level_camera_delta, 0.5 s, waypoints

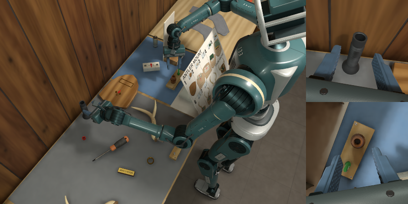R 101 1062 991, 3 97 -26, -99 0 -11, 49. L -325 1057 718, -75 41 52, 57 0 82, 52. Base. Camera 1187, -1 82 58, 100 1 0

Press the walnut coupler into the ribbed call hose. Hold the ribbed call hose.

R500568482 L460541534 B500500500
